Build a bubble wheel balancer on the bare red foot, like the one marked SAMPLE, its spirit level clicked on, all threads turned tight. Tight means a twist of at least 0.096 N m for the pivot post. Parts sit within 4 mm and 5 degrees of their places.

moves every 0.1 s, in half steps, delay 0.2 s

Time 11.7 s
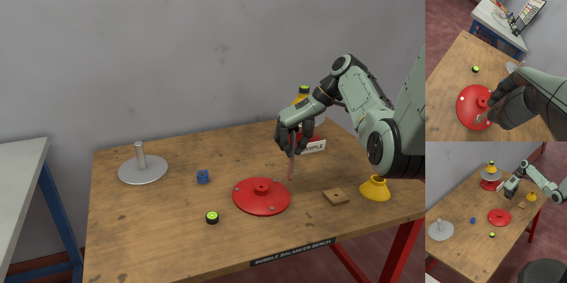C531 R551620441500600501400500500004t520543649i532566650m508567650r487551567e576568360

R444506504500430502500i497490496m499491496
R455508502498434502500
R467510502498442500500
R478510500500456500500
R488508500500472500500
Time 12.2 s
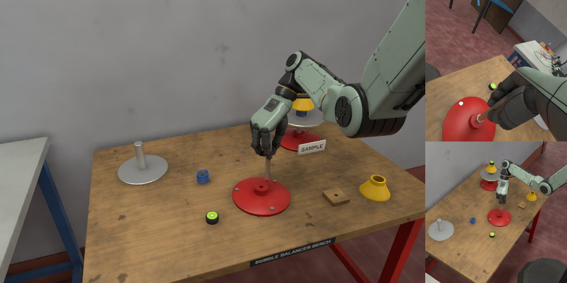C531 R534623443500600500422500438004t520543649i531566650m508566650r487551567e567559381

R496506499500486500500
hold
hold
hold
R500502498
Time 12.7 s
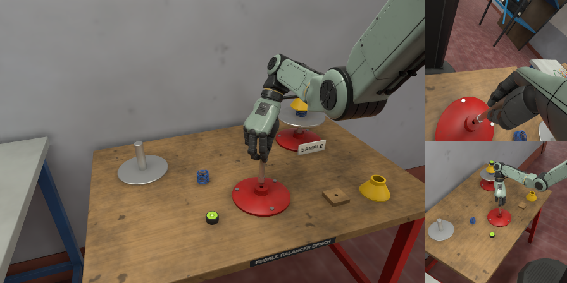C531 R531625443500600500439500420004t520543649i531566650m507566650r487551567e563554387

R501508496
R501510496
R500510498
R500508500
R500508500
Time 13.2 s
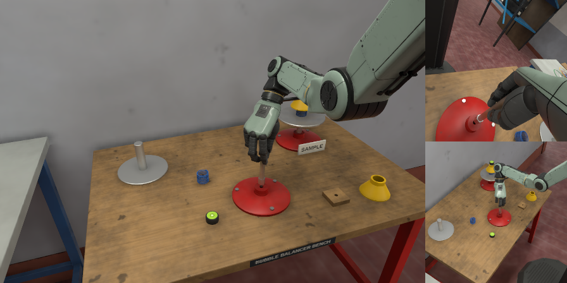C531 R531627442500600500439500421004t520543649i531566650m507566650r487551567e563555387

R500508500
R500506500
hold
hold
R502504498500514500500
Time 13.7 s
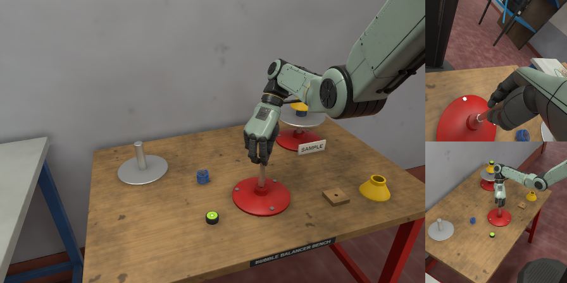C531 R531629443500600500439500421004t520540649i531563649m507565649r487551567e563554388

R504504503500532500500
R502504502500554500500
R502504500500572500500
R502504500500580502500
R502504500500580502500
